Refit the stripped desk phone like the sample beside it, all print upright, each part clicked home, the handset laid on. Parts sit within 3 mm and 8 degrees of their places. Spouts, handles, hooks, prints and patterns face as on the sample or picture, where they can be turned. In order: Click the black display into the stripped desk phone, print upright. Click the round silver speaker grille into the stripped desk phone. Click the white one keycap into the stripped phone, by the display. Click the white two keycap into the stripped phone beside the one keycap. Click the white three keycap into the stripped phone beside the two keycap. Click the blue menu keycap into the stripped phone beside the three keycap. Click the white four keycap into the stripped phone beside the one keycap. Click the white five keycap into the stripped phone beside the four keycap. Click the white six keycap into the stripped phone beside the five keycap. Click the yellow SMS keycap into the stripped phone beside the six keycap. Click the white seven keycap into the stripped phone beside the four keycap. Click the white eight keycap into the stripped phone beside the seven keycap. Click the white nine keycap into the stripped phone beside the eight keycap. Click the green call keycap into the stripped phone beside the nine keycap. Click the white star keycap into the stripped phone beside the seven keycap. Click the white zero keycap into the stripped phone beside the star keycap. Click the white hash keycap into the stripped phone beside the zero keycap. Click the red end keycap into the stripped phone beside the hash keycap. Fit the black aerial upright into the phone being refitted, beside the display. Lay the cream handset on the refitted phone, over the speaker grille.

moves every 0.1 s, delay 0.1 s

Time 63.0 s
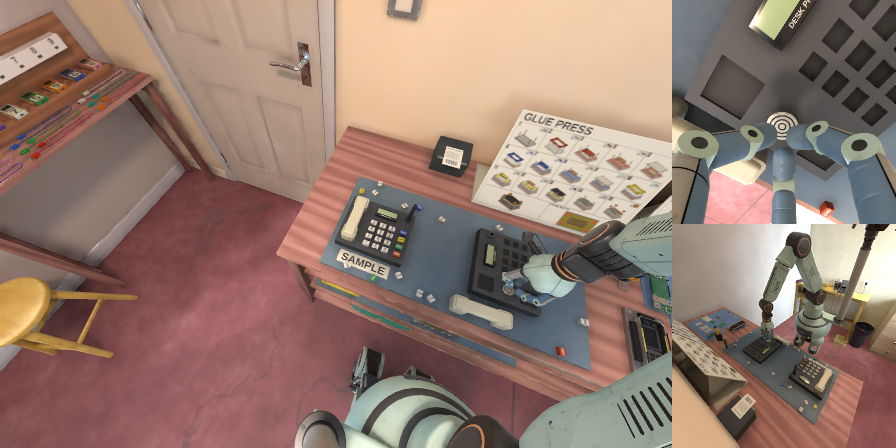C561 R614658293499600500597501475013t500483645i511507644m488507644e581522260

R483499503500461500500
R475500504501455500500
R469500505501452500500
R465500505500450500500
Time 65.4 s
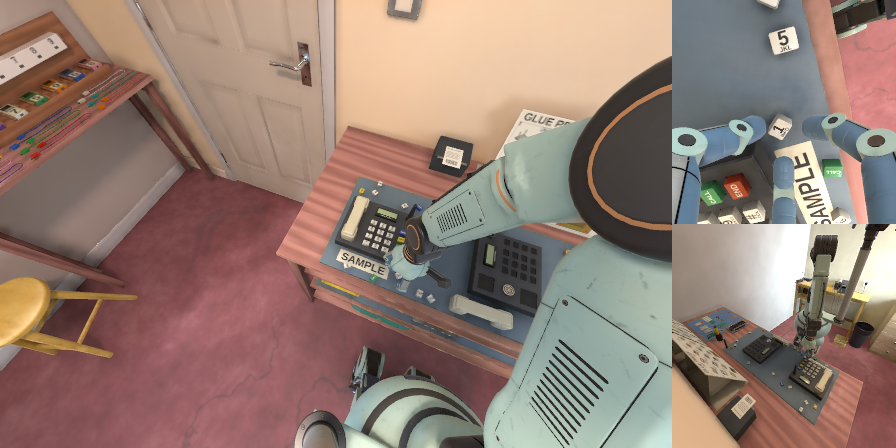C561 R542667304500600500405500468033t500475646i521512647m478512647e548523273

R498504501t500504500i496498500m504498500
R497508501
R498507501t500504500i496497500m504498500
R499504501t500504500i496497500m504498500
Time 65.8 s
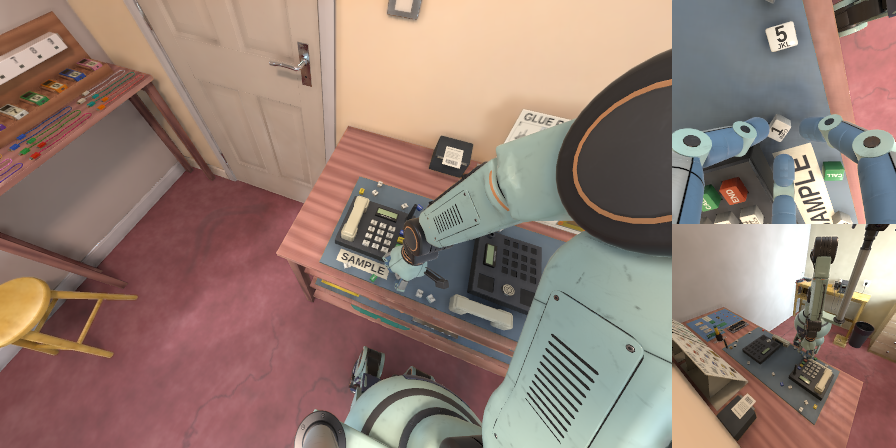C561 R541669304500600500405500468027t500479646i518511647m481511647e547524275

R500502500t500504500i496497500m504498500
Rt500504500i495498500m504497500
Rt500504500i495498500m504497500
Rt500504500i495498500m505497500
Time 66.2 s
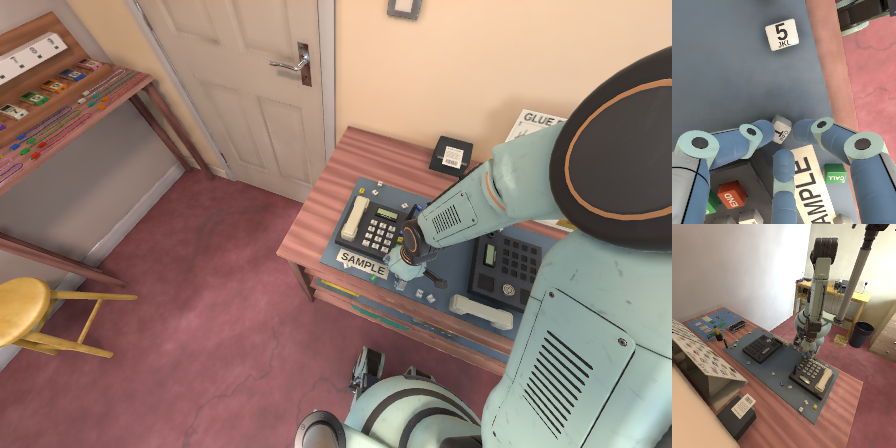C561 R541670305500600500405500468017t500483646i514508647m485508647e547525276

Rt500504500i495497500m505498500
Rt500504500i495497500m505498500
Rt500504500i495497500m505497500
Rt500504500i495497499m505497499
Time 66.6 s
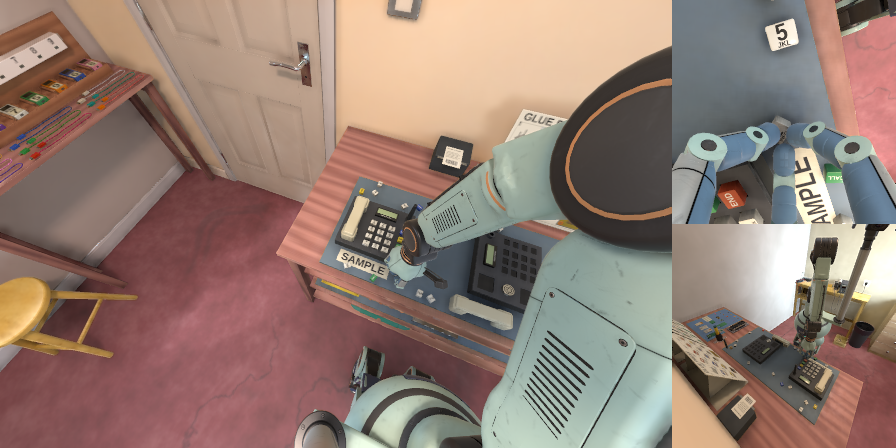C561 R541670305500600500405500468006t500488646i509505647m490506647e547525276

Rt500502499i496497498m503498498
Rt500505497i492495495m507495495
Rt500508495i488493492m511493492
Rt500509495m512493492
hold
R500497500t500508496i490494493m511494493
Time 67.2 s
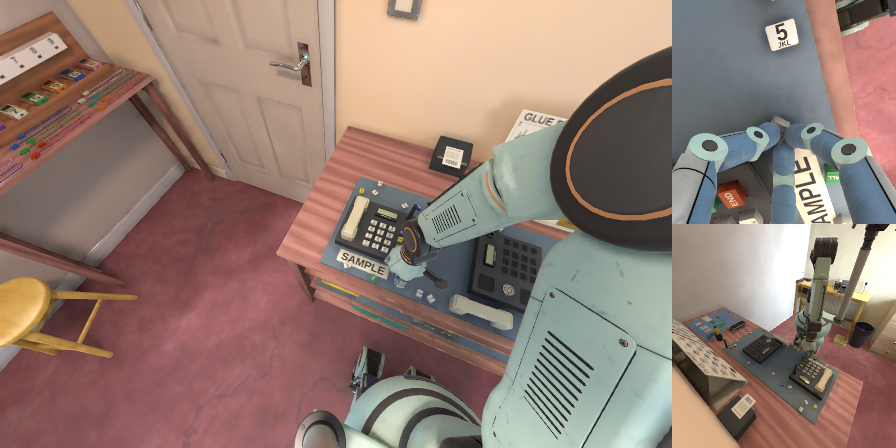C561 R541670305500600500405500468006t500488647i508505647m490505647e547525276

R500493500500501500500t500506497i492495495m509495495
R503485499500506500500
R507478500500514500500
R513475500500528500500t500507497
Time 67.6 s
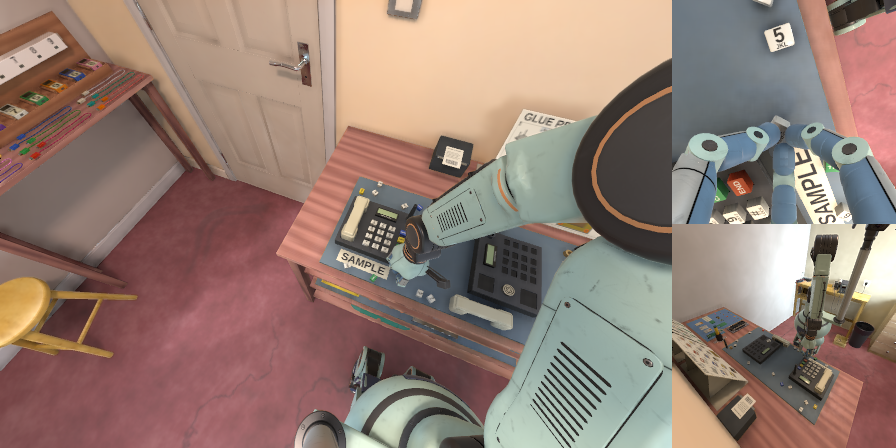C561 R542665304500600500403500475006t500488647i508505647m490505647e548522272

R519476501500540500500i491494494
R527482501500546500500t500507496i490494494m510494494
R533488501500549500500t500508496i489493493m511494493
R537494501499551500500t500509495m512493492
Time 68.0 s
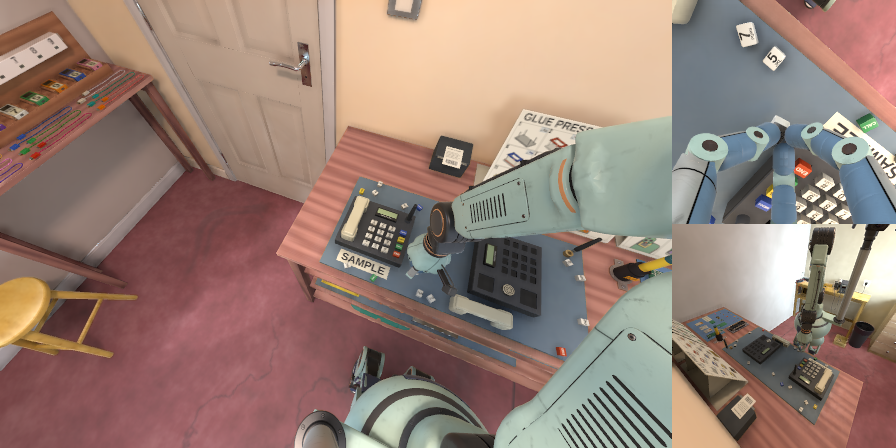C561 R552656305500600500406500535006t500488647i508505647m490505647e552517264

R539499501499551500500m512493493
R540501501500550499500
R540500502500549499500
R539500501499550499500
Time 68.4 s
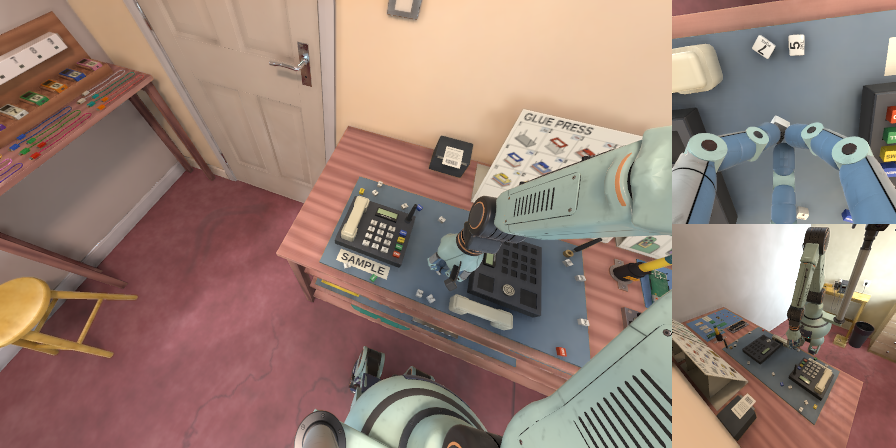C561 R569655305499600500457500590006t500488647i508505647m490505647e559517262

R539500501499550499500
R540500501500550499500
R540500501500550499500
R539500501500550499500
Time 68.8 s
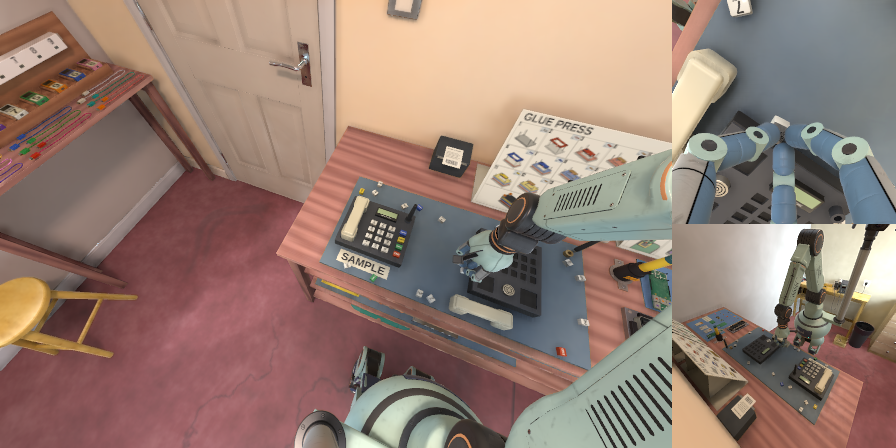C561 R587655306499600500531500595006t500488646i508505647m490505647e566518263

R539500501500550499500
R540500501500550500500
R539500501500550500500
R536500501499551499500
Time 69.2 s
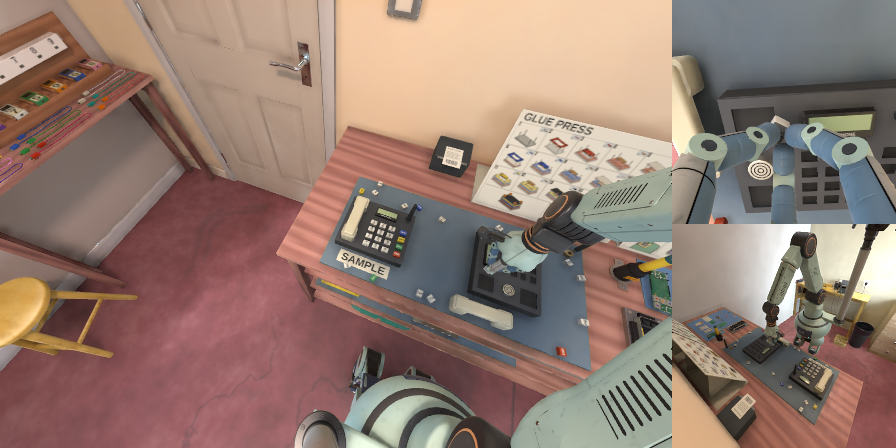C561 R604655306499600500588501547006t500488646i508505647m490505647e574521264

R531501501499549499500
R524505501500544499500
R517508501500537499500
R510508500500524500500
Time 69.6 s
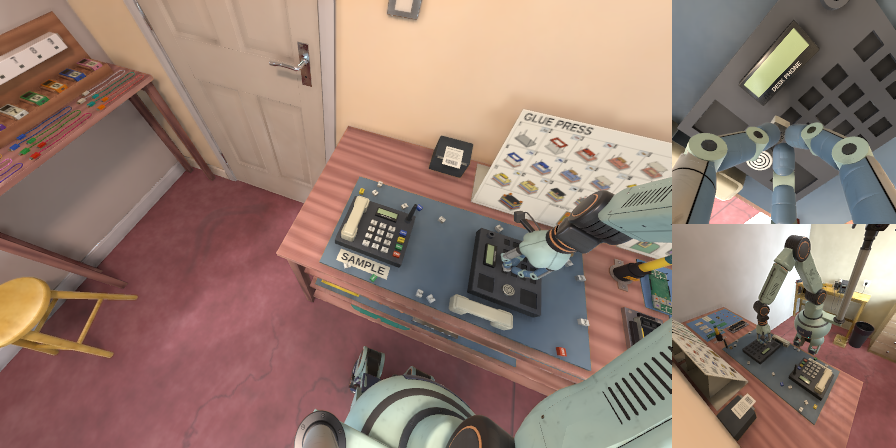C561 R617657307500600500598500479006t500488646i508505647m490505647e580525265

R505506500500512500500
R502503500500504499500
hold
hold
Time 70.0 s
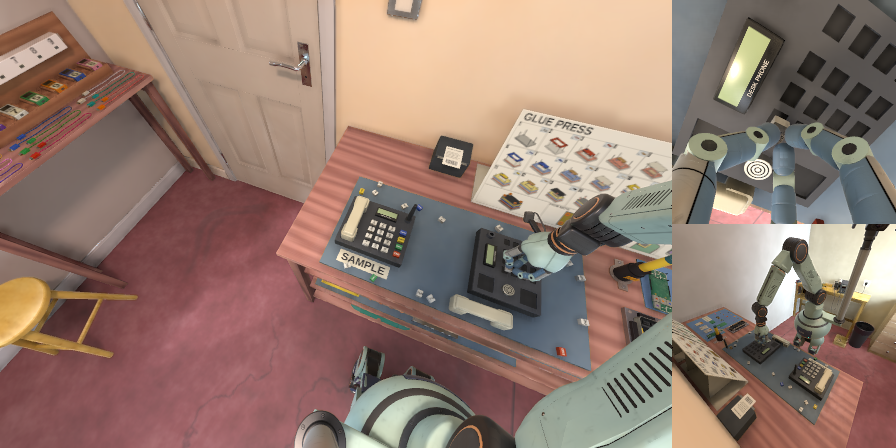C561 R619659306500600500593500462006t500488646i508505647m490505647e583527266

R499505500
R499509500500501499500
R499509500
R500507501
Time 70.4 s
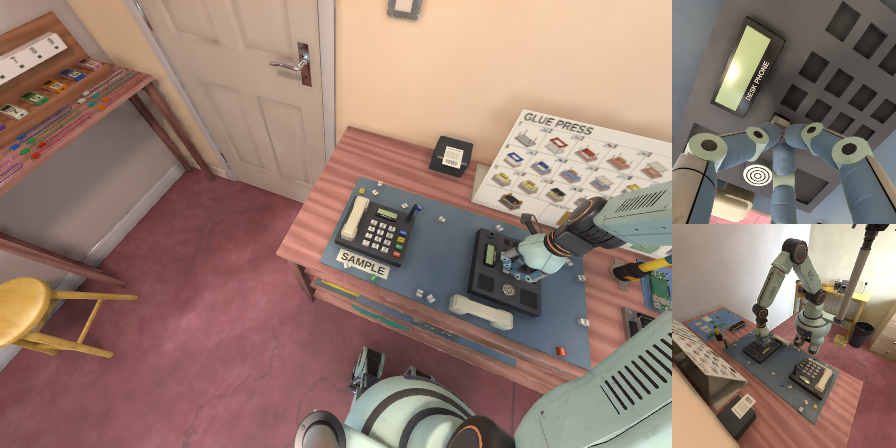C561 R619661306501600500592499462006t500488646i508505647m490505647e583528267

R500510500
R500514500
R500515500
hold
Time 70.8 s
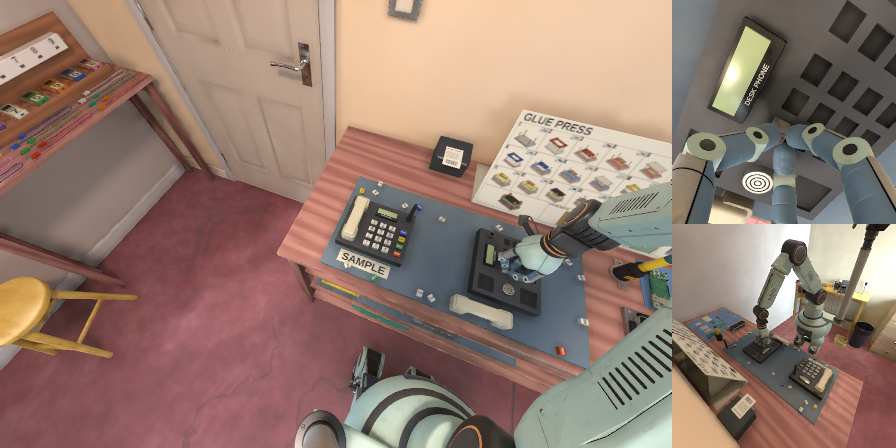C561 R619663307501600500592499462006t500488645i508506647m491506647e585529269

R501507500
R501500500
R501499500
hold
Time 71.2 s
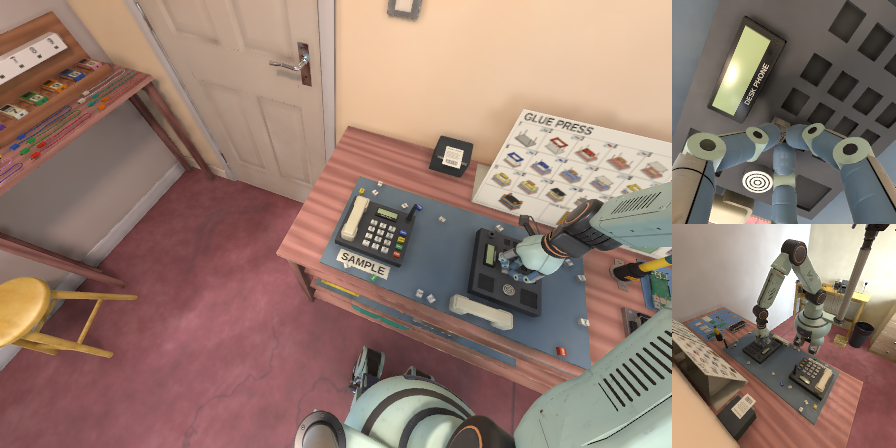C561 R619663306500600500592500462006t500488646i508506647m491506647e584529268

hold
R500497500t500507497i491494494m510494494
R501493500500499500500t500499499i500499497m501499497
R504490498500495500500t500491500i510505499m491505499
R509490494500489500500t500487500i514508500m487507500
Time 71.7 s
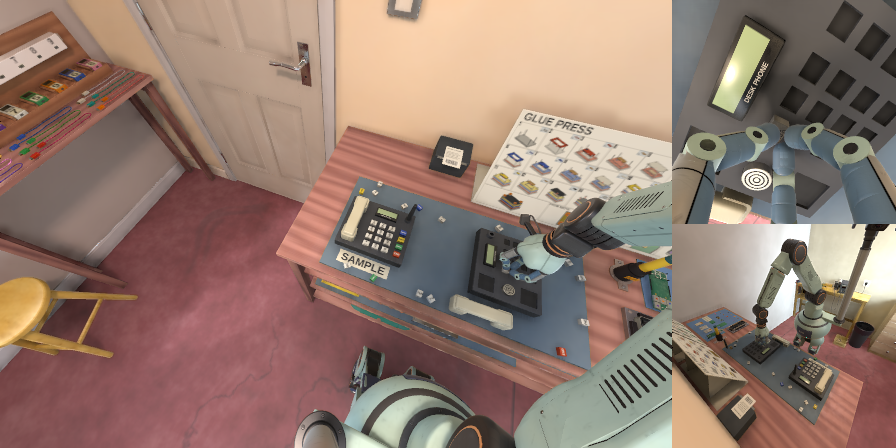C561 R619661306501600500593499463003t500488645i507504645m492504645e583528268

R518495486500477500500t500489501
R529499479500466500500
R537500473500458500500
R542500470500454500500m499501500
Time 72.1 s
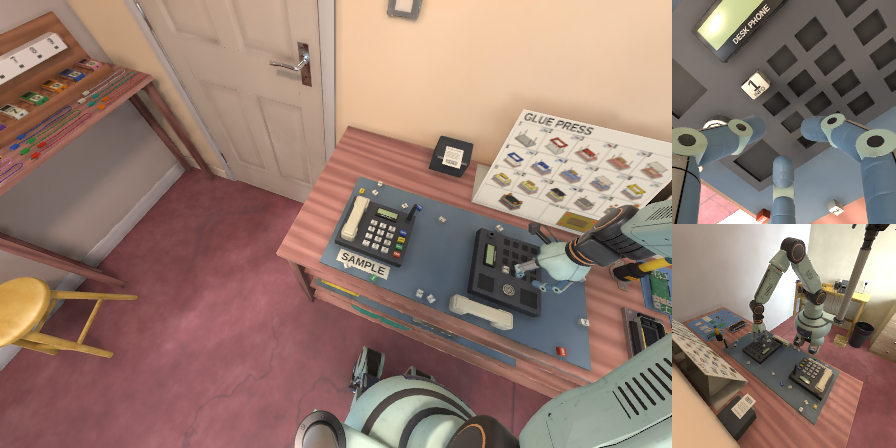C561 R629659299501600500600499502033t500475646i521512646m479512647e586527264

R545501468500453500500
R546503468500452500500
R544507468500452500500
R542511470500454500500
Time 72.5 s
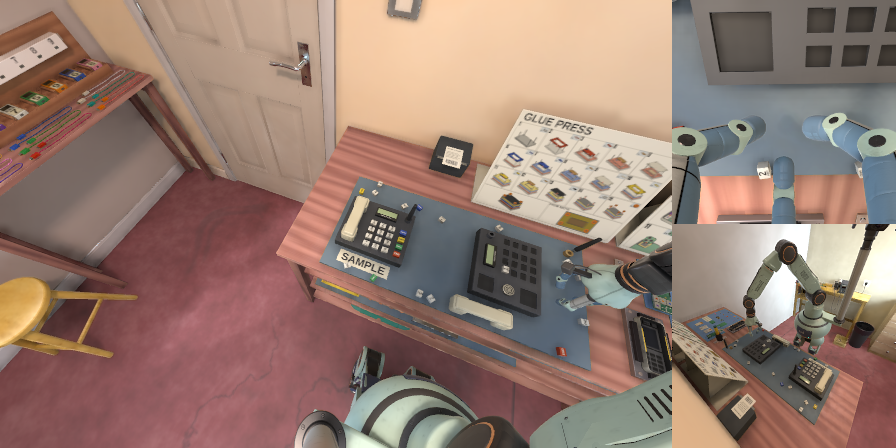C561 R648660285500600501574500567034t500475646i521513646m478512647e597530258

R535514475500459499500
R528515481500466499500
R516511489499479499500
R507506495499490499500
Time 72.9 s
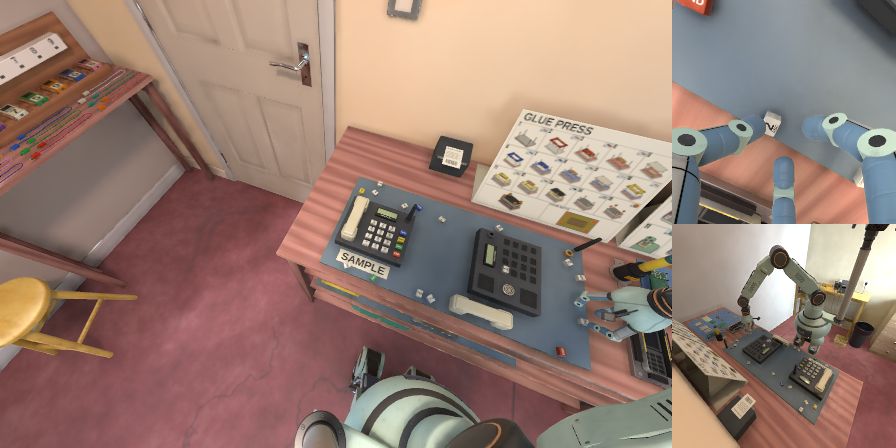C561 R662666275499600500527500596034t500475646i521513646m478512647e607537254

R502503498
hold
hold
hold
hold
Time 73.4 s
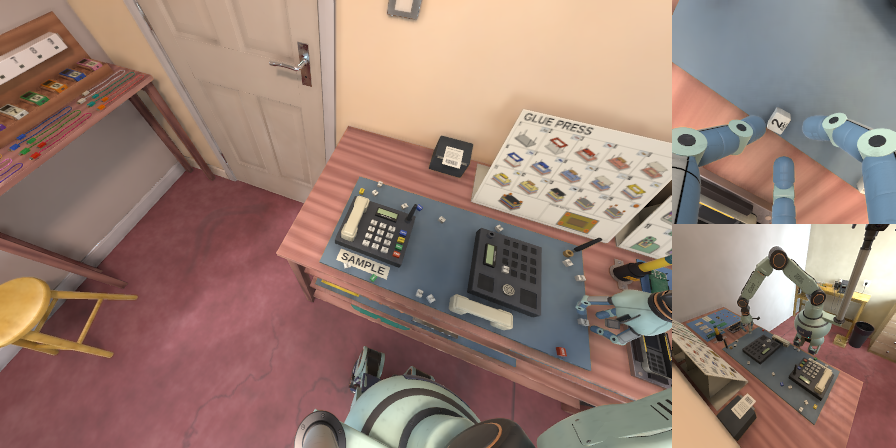C561 R664667274500600500522500597034t500475646i521513646m478512647e609539254

hold
R499500501
hold
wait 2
R500504499t500505500i496497500m504498500
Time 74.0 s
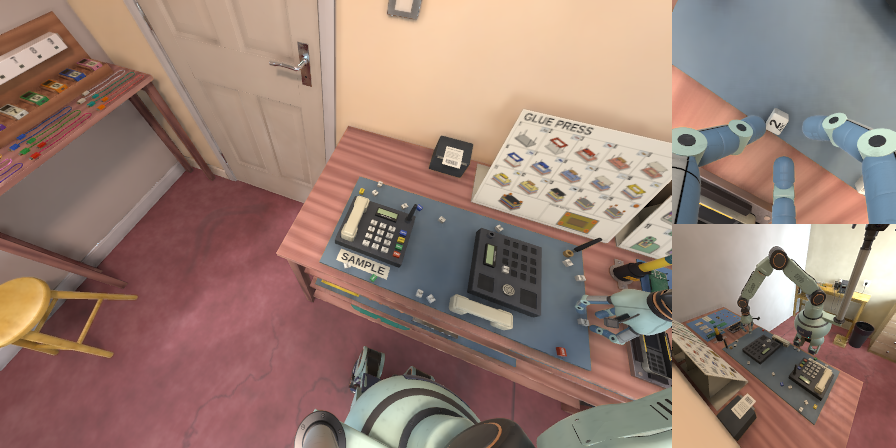C561 R663667275500600500522500597034t500475646i521513646m478512647e609539254

R499509499
R499509499m504498500
R500505500t500505500i496498500m504497500
R500502500i496498500m504497500
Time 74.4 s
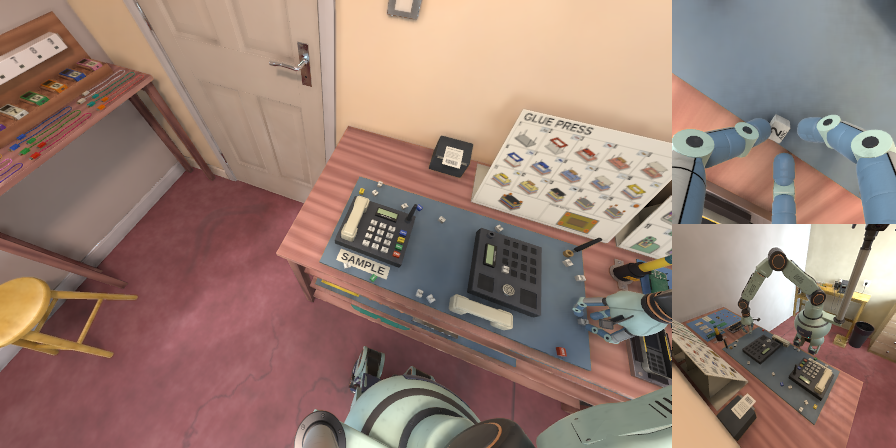C561 R663670274500600500522500597025t500480646i518510646m482510647e610540254

Rt500504500i496498500m504497500
Rt500505500i496498500m505498500
Ri496498500m505498500
Rt500505500i496498500m505498500
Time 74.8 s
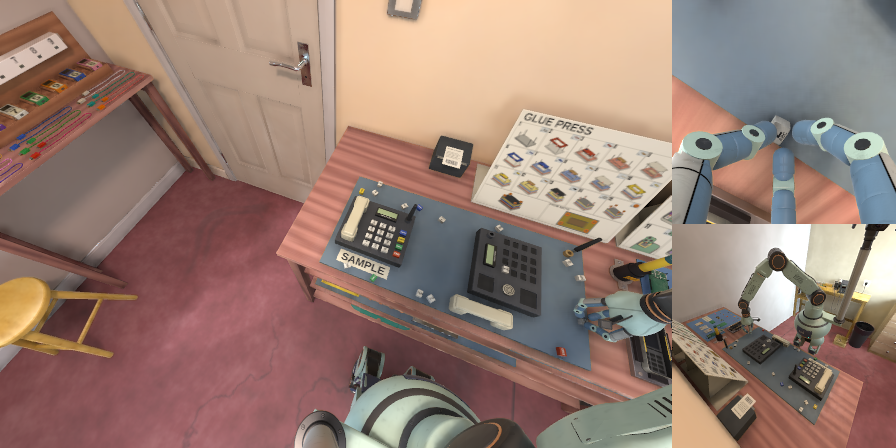C561 R663670274500600500522500597014t500486646i513508647m487507647e610541255

Rt500505500i496497500m505497500
Rt500505500i496497500m505497500
Rt500505500i496497500m505497500
Rt500502499i497499499m503498498
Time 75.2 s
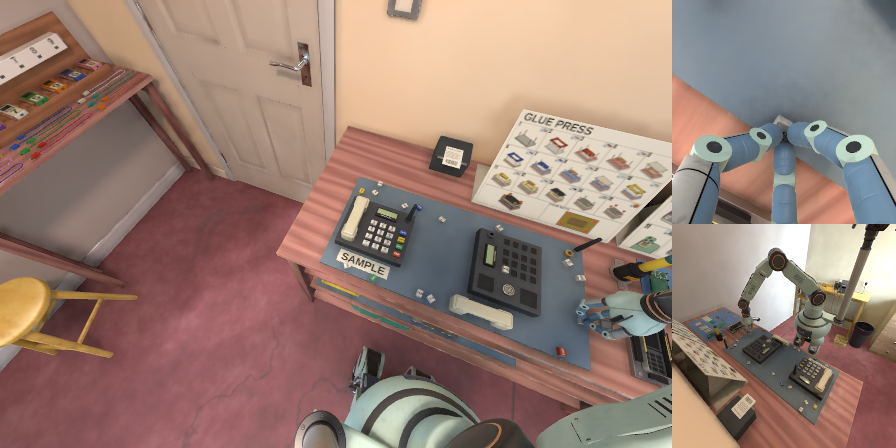C561 R663670274500600500522500597006t500490647i510506647m491506648e610540255

Rt500505497i493496496m507495495
Rt500508495i489494493m511493492
Rt500509495i488493492m512492492
hold
R500497500
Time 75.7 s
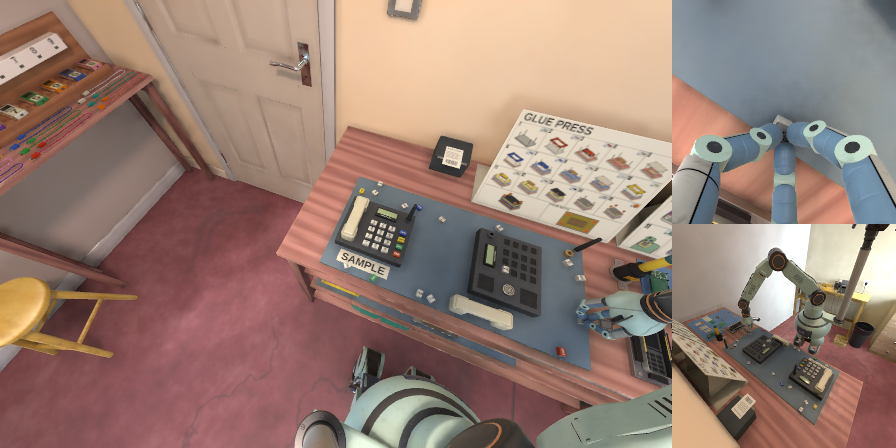C561 R663670274500600500522500597006t500490647i510505647m491506647e610540255

R499492500500501500500
R497483503500505500500
R492476508500511500500
R482470516500522500500
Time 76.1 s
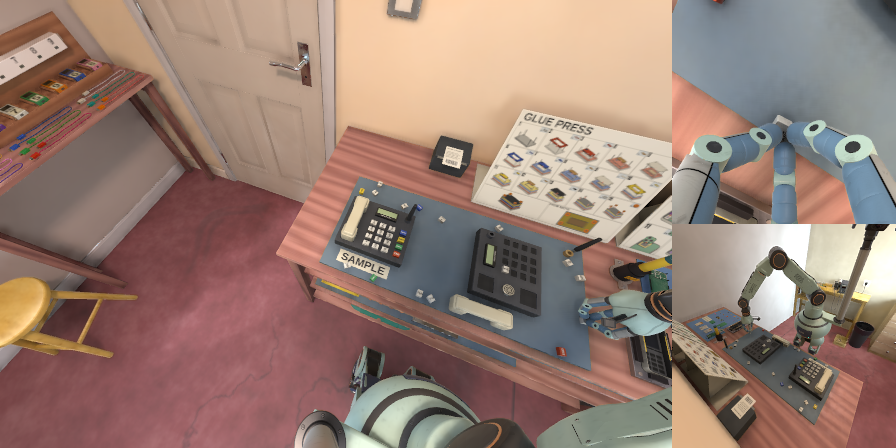C561 R662666275500600500526500597006t500490647i510505647m491506647e608538254

R473469525500534500500
R464473533500541501500
R460480537500545501500
R458488538500547501500
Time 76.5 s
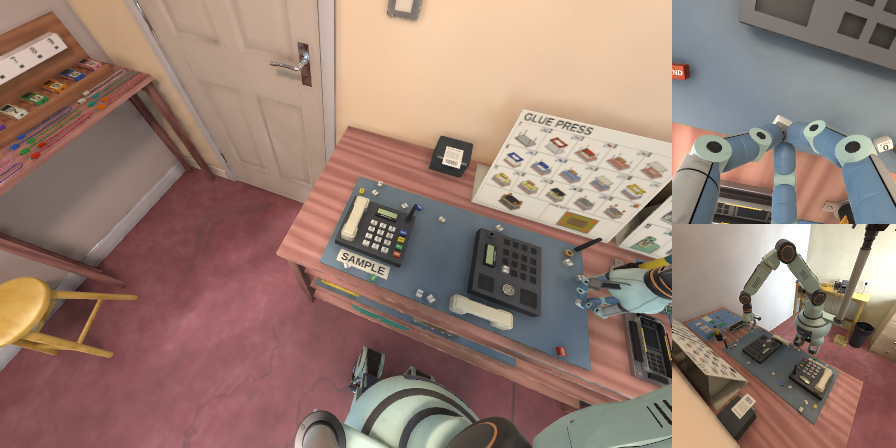C561 R651654285500600500566500575006t500490647i510505647m491506647e597529256

R458496538500547501500
R459504538499547500500
R461511537500546500500
R467515531500540500500
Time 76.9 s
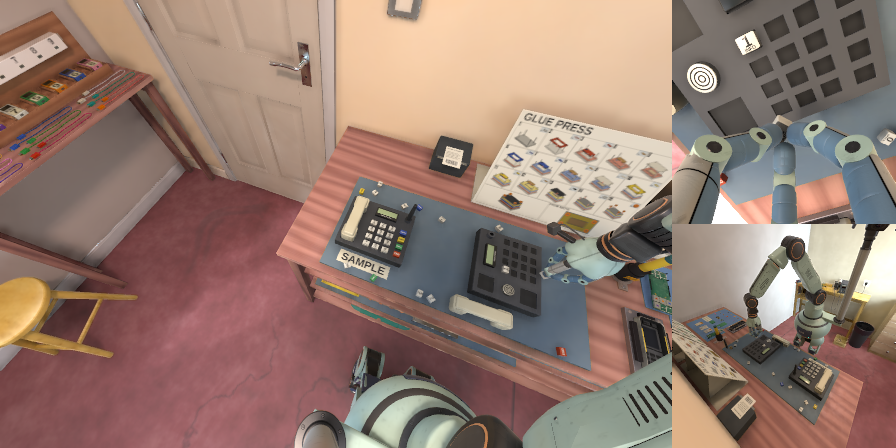C561 R633651302500600499599500514006t500490647i510505647m491506647e587526262

R475516523500532501500
R485513514501521501500
R494509506501510500500
R498504502
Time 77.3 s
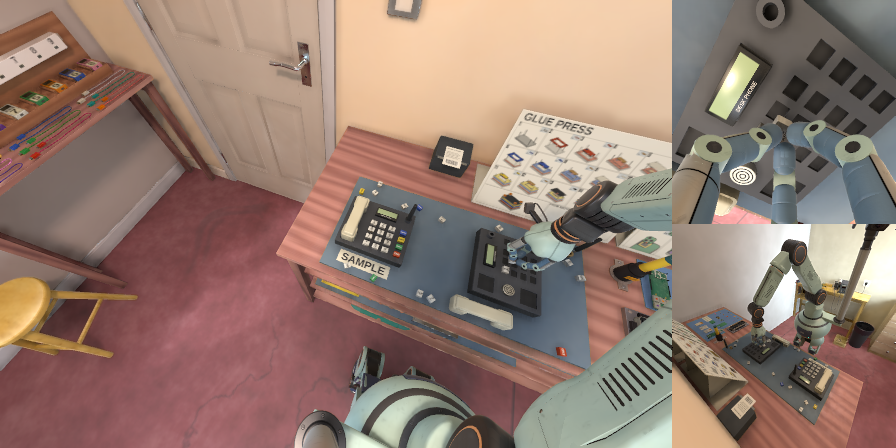C561 R622658313500600499594500467006t500490647i510505647m491506647e584529268

hold
R500500500
hold
hold
hold
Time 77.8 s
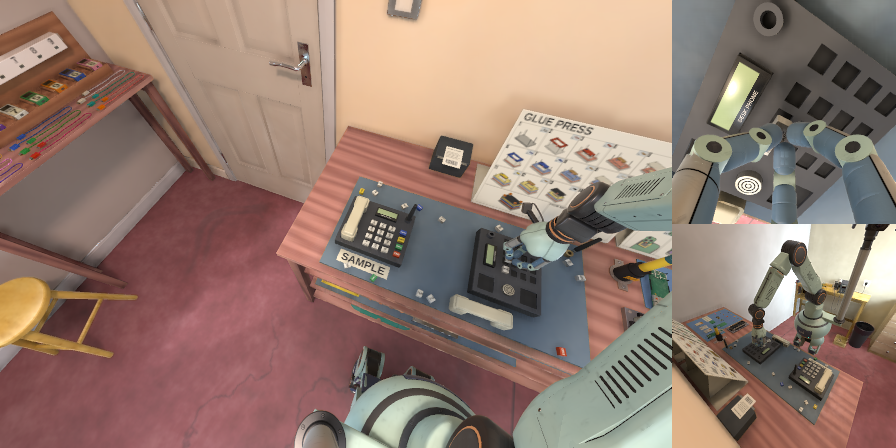C561 R621659313500600500593500465006t500490647i510505647m491506647e584530269

R500504500500501500500
R500508500501502500500
R500509500
R500508500500501500500
R500511500
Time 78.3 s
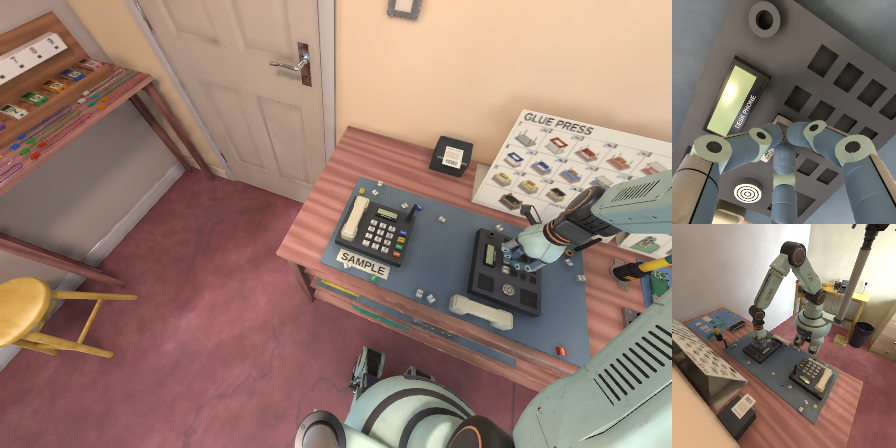C561 R621661313500600501593500463006t500490647i510505647m491506647e585531270

R500513500
R500514500
R500514501
R500507500
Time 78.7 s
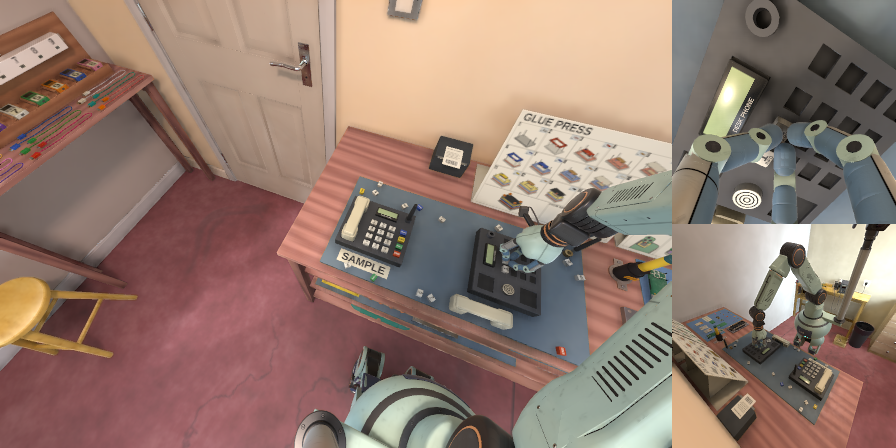C561 R621663314500600501593500462006t500490646i510506647m491506647e586532272

R500500500
R500499500
hold
hold
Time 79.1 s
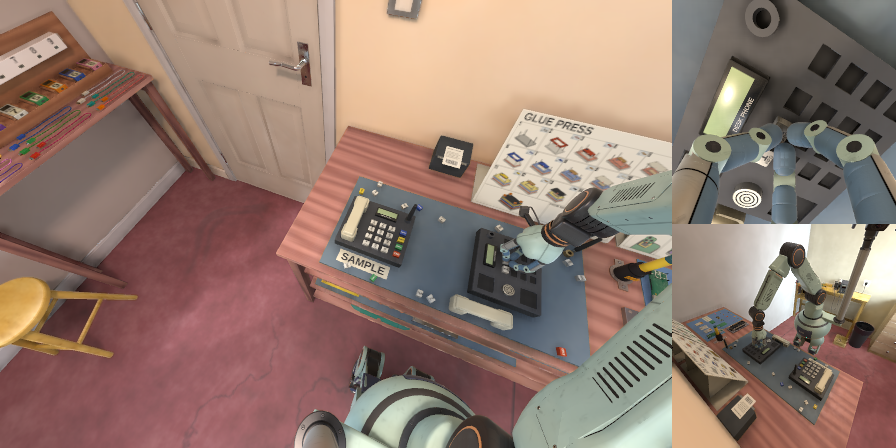C561 R621663313500600500593500462006t500490647i510506647m491506647e585532271

R500496500t500507496i490495494m510494494
R499492501t500499498i499500497m501499497
R494487505t500489499i508505499m491505499
R487484511t500485501i512507501m487507500
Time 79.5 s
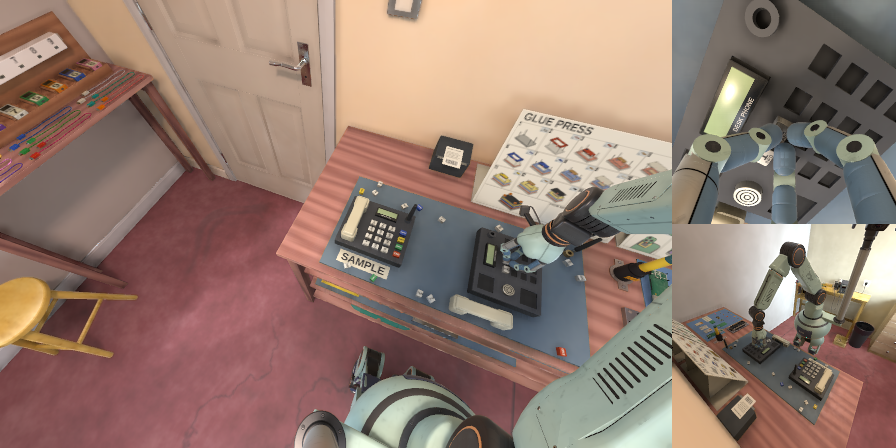C561 R621661313500600500593500462005t500490646i510505646m491505646e584531270

R475490522
R465495533
R457499540t500498500
R454500542500499500500
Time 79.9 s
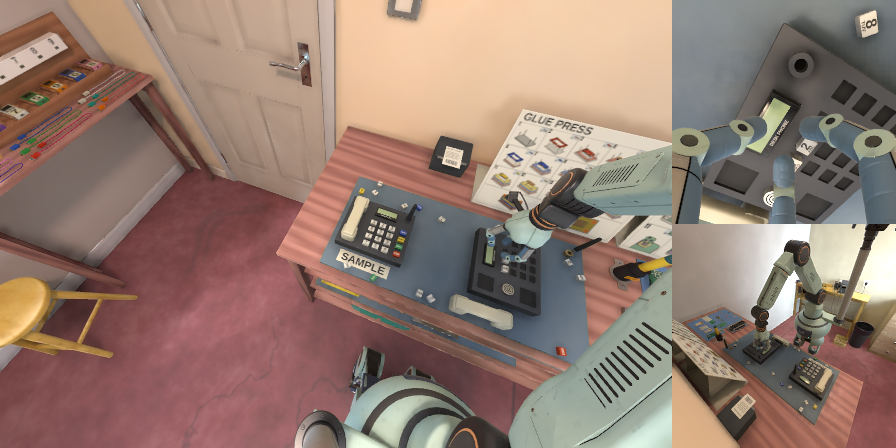C561 R610657323500600500593500462032t500476647i520512647m479512646e578529272

R452500543
R452500543
R452500543
R452500544
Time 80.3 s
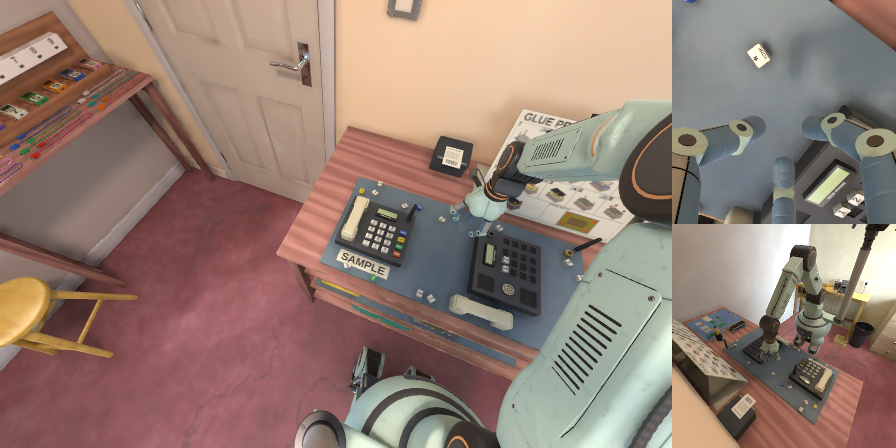C561 R590657341501600500593500463033t500475647i521512647m478512647e569533281

R453500543
R452501544500499501500
R452503544
R453507544
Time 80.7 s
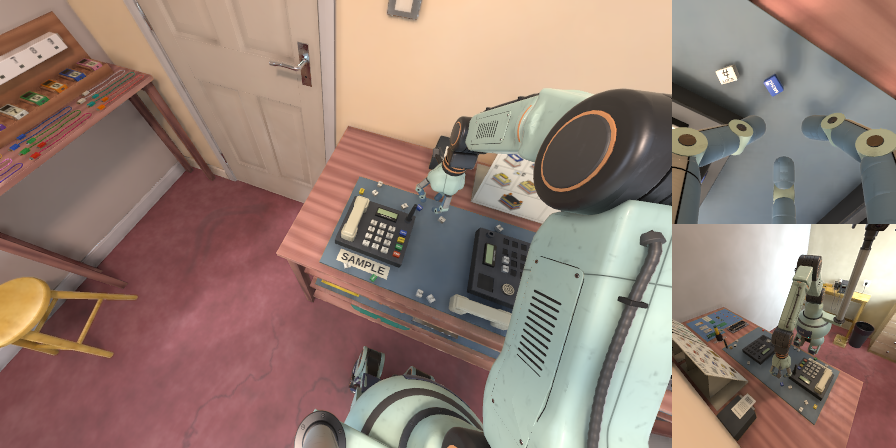C561 R569657360500600500593500464034t500475647i521512647m478512647e559542291

R453512543
R454517542
R459519537
R468517530
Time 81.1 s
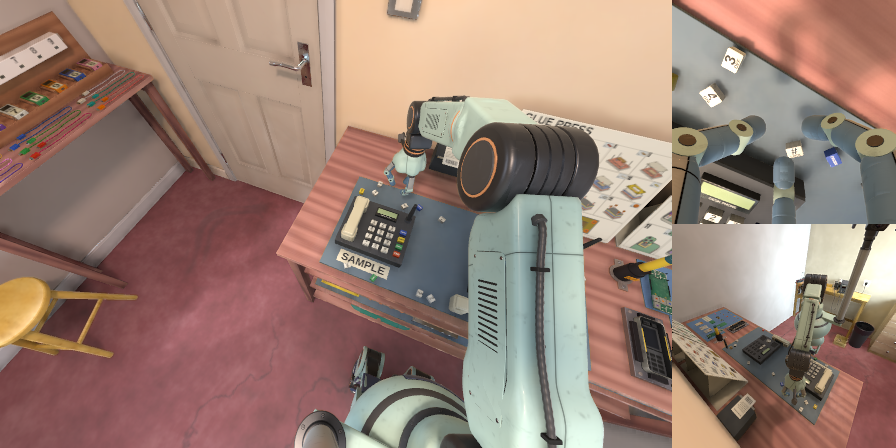C561 R548662379500600499593500464034t500475647i521512647m478512647e549559302

R480512519
R491508509
R497504503
hold
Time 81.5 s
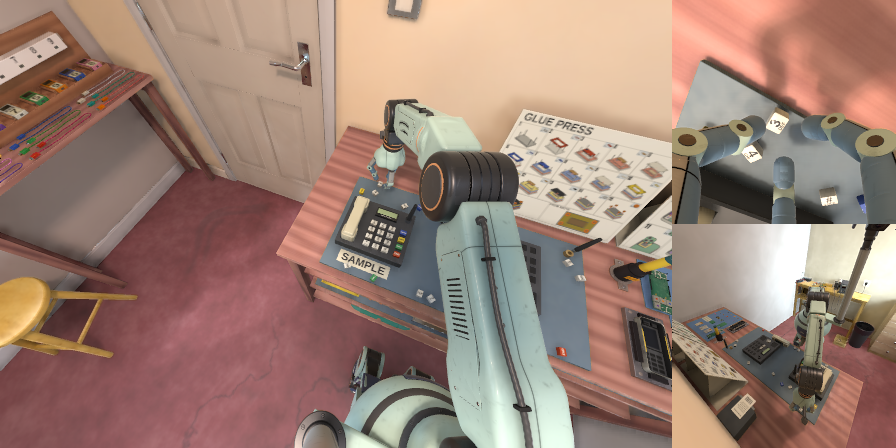C561 R538667388500600500593500464034t500475647i521512647m478512647e543573307

hold
hold
R501504500t500505500i495497500m504498500
R500508499
R500508499t500505500i495497500m504498500
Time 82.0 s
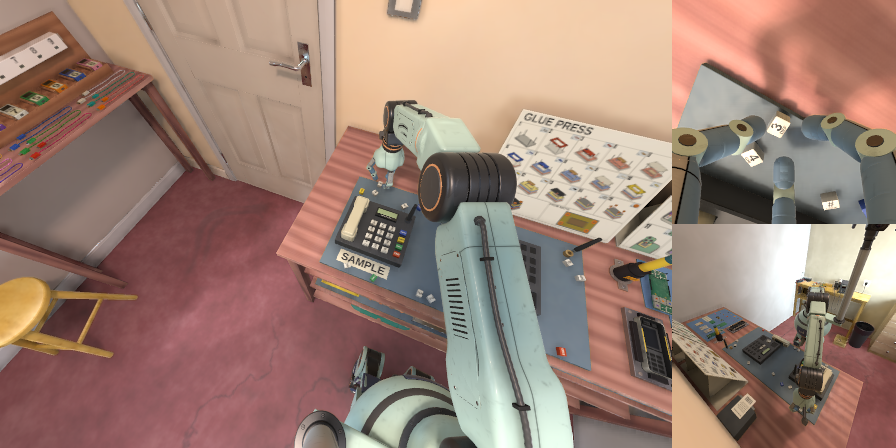C561 R538668388500600500593500464032t500476647i521512647m479512647e543573307

R500505500t500505500i495497500m504497500
Rt500505500i495497500m504497500
R500500500t500505500i495497500m504497500
Rt500505500i495497500m505498500
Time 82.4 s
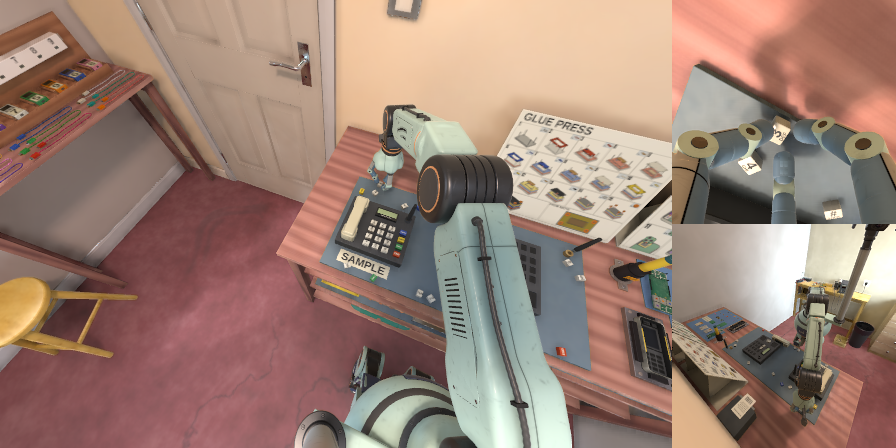C561 R538671388500600500593500464019t500483647i514508647m484509647e543574307

Rt500505500i495497500m505498500
Rt500505500i495497500m505498500
Rt500505500i494497499m505497500
Rt500501500i496498499m501499500
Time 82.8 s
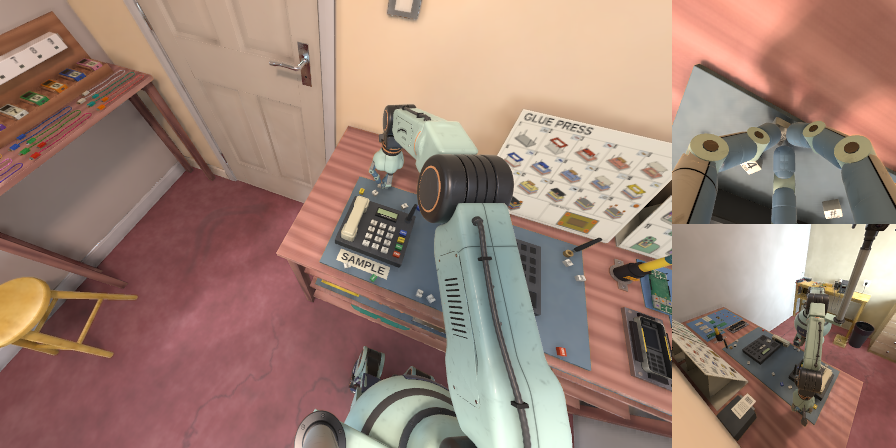C561 R538671388500600500593500464007t500489647i509505647m489507647e543574307

Rt500503498i495497497m505497497
Rt500507496i491494494m509494494
Rt500509495i489493492m512493492
hold
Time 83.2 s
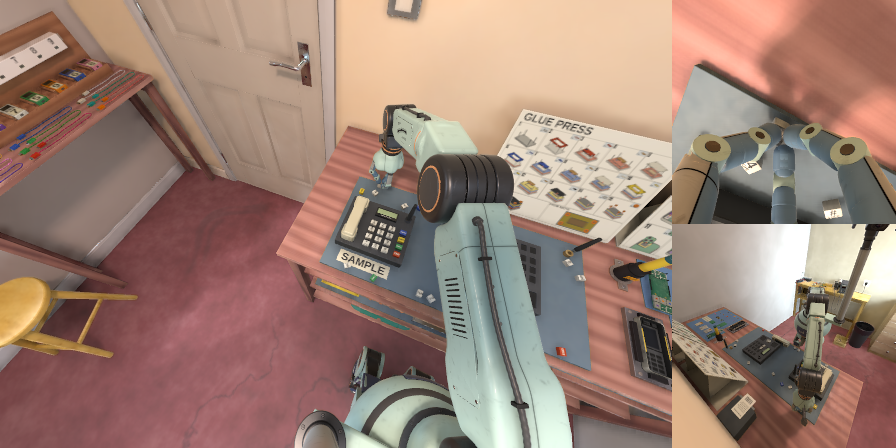C561 R538670388500600500593500464006t500489647i507504647m488506648e543574307

hold
R500497500
R501493499
R505486495
R512479490
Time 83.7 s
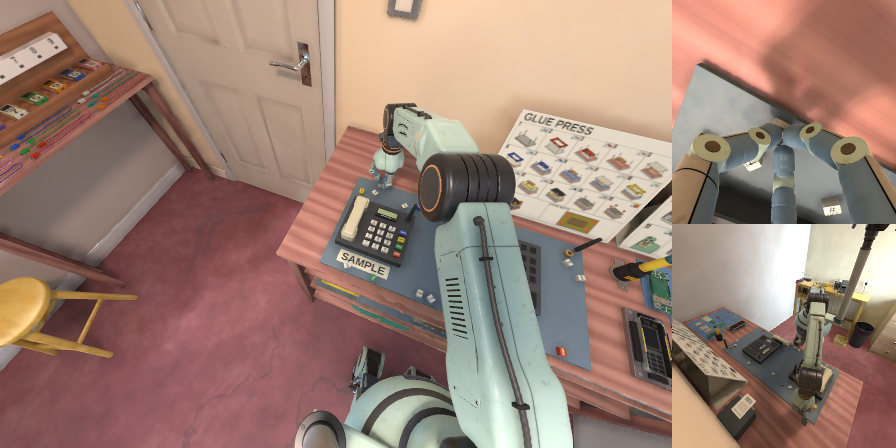C561 R538669388500600500593500464006t500489647i507504647m488507647e543573307

R525473481
R537472471
R545476465
R549482462
